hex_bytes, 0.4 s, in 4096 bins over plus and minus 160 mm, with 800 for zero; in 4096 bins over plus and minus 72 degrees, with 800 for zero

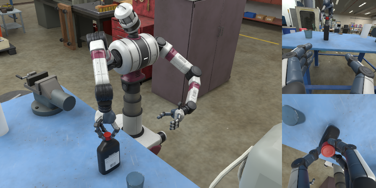R -153 779 936, 0 100 0, -96 0 27, 33, tips 0 -28 144, 23 6 146, 0 23 146, -23 8 146. L 165 931 1254, -75 0 -66, -66 0 75, 90, tips 0 54 145, 23 -53 147, 0 -53 147, -23 -53 147. Camera 1902, 1 51 86, 100 -1 0

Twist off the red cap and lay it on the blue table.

7B17D2732800800800DB28008117FF8008008008007EE7F88007EB7F880080080080080080048B800800800800800800800800800800800800
